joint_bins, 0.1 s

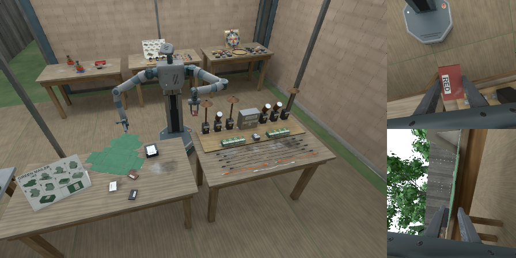R joints 6 70 -78 78 -102 -71 85, 454 -574 3, 98 17 1, 1 0 -100, 34. L joints 84 45 -87 123 85 -91 77, 500 197 211, 0 0 -100, 1 100 0, 54. Torso joints 783. Base. Camera 2227 -68 1474, -75 11 -65, 15 99 -1

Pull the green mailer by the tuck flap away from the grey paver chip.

132 126 129 126 128 133 129 68 128 128 128 128 128 128 128 88 128 128 128 128
